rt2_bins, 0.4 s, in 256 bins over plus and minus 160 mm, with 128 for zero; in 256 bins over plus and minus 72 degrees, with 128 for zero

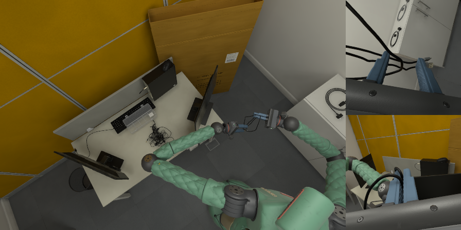R 585 160 600, 10 99 3, 99 -11 8, 3. L 560 171 372, 23 -92 -31, -32 22 -92, 47. Camera 108 476 1830, 31 14 -94, 19 -98 -8

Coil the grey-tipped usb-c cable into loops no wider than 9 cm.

0 128 128 128 128 128 128 255 129 123 127 128 128 128 236
